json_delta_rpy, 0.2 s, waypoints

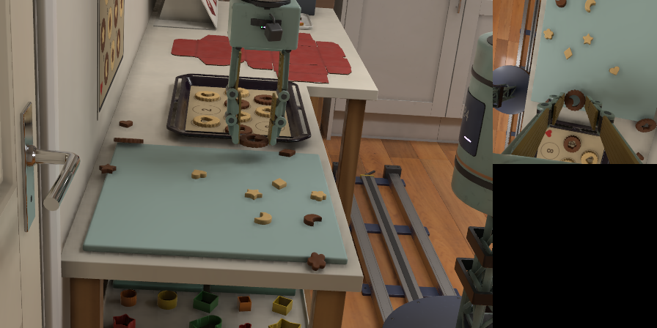R 606 212 869, 0 1 -100, 100 6 0, 55. Camera 685 1638 1399, -4 -92 -39, -100 2 7

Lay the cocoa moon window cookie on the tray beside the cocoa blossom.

{"arm": {"position": {"x": -14.3, "y": -64.6, "z": 0.1}, "rotation": {"roll": -0.1, "pitch": 0.3, "yaw": 18.2}, "grip": 0.30}}
